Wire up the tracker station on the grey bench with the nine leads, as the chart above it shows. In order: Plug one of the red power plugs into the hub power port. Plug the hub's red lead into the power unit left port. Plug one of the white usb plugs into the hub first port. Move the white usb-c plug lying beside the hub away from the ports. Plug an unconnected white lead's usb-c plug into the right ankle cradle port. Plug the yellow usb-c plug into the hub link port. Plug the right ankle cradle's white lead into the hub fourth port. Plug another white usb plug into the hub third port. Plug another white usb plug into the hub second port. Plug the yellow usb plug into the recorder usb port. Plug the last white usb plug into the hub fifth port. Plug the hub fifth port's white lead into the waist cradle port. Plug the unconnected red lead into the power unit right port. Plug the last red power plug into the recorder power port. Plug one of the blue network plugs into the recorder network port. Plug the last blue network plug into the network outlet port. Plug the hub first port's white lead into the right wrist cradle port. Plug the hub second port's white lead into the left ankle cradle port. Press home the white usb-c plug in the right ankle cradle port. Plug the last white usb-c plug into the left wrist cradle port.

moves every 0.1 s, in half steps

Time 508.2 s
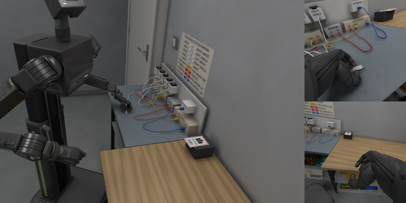C530 R442666416500585553600499501011t514522591i515556591m505536562r492534555l482533550e350637415 L481711573509587452402500482002t515473590i516452591m505464557r492466551l483467546e384650590

Lt500495499i500505498m500500497r500500498
Lr500500498l500499498
Lt501494498i501507497m500499498r500499498
L502496501500498500500t501489495i502511494
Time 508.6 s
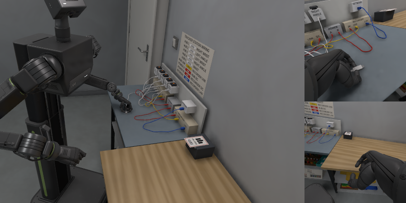C530 R442666416500585553600499501011t514522591i515556591m505536562r492534555l482533550e350637415 L481711573509587452402500482002t515473590i515452592m505464554r492466549l482466544e384650590

L502488504500494500500t502483490i504516489r500499499l500499500
L503466510500486500500t502484491i503515490m500499499r500499499l500499499e486492492
L506446519500476500500t501489494i502511493e479490484
L508426539500466500500t501490495i502510494
